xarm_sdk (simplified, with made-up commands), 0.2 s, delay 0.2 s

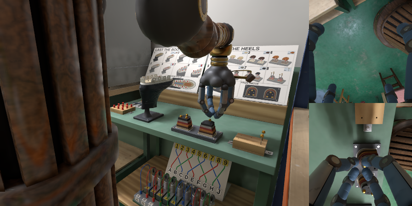R 413 -345 96, 1 0 -100, -42 91 -1, 17, tips 0 -18 179, 18 0 179, 0 19 179, -18 0 178. L 348 353 277, 0 0 -100, 0 -100 0, 195, tips 0 110 179, 110 0 179, 0 -110 179, -110 0 179. Base. Camera -295 -320 321, 92 29 -27, 30 -96 0
right.set_servo_cartesian([413.3, -345.1, 96.4, -179.6, 0.2, -155.2])
right.set_gripper_position(74)
right.move_thumb(0.0, -18.0, 179.3)
right.move_index(18.1, -0.1, 178.9)
right.move_middle(-0.2, 18.5, 179.1)
right.move_ring(-17.6, -0.4, 178.5)
left.set_servo_cartesian([348.0, 352.7, 277.2, 179.9, -0.2, -0.1])
left.set_gripper_position(850)
left.move_thumb(0.0, 109.7, 178.9)
left.move_index(109.8, 0.0, 178.8)
left.move_middle(0.0, -109.8, 178.8)
left.move_ring(-109.8, 0.0, 178.8)
base.move(0.0, 0.0, 0.0)

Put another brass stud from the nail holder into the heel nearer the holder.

right.set_servo_cartesian([379.5, -398.1, 106.4, -179.7, 0.1, -155.2])
right.set_gripper_position(75)
right.move_thumb(0.0, -17.9, 179.3)
right.move_index(18.3, -0.1, 178.9)
right.move_middle(0.0, 18.7, 179.1)
right.move_ring(-17.8, -0.4, 178.5)
left.set_servo_cartesian([347.9, 352.9, 277.1, 179.9, -0.3, -0.1])
left.move_thumb(0.0, 109.8, 178.8)
left.move_index(109.9, 0.0, 178.8)
left.move_middle(0.0, -109.9, 178.8)
